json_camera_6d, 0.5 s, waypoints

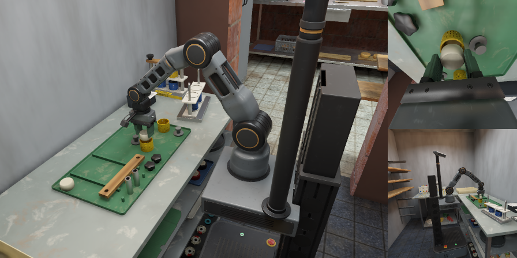R -209 12 1234, 2 84 55, -91 -21 35, 48. Base. Camera 1575, -2 -84 -55
{"arm": {"position": [-0.209, 0.012, 1.234], "rotation": [-0.406, 0.505, -0.761, -0.914, -0.207, 0.350], "gripper": 0.048}, "base": [0.000, 0.000, 0.000]}

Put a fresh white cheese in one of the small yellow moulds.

{"arm": {"position": [-0.209, 0.034, 1.249], "rotation": [-0.406, 0.505, -0.761, -0.914, -0.206, 0.351], "gripper": 0.063}, "base": [0.000, 0.000, 0.000]}
